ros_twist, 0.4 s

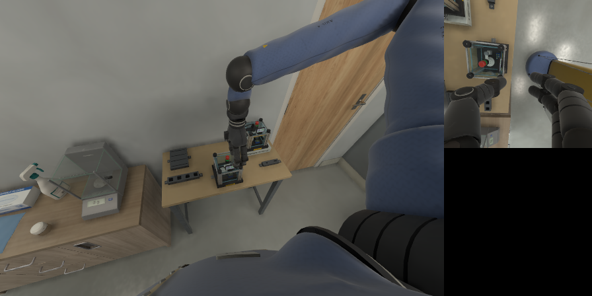R 522 -186 333, -8 -1 -100, -100 -4 8, 45, tips 0 -35 177, 15 33 178, -15 33 178. Base. Head -14 48. Camera 133 -26 862, 65 -16 -75, -25 -97 0

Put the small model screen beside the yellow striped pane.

finished: true
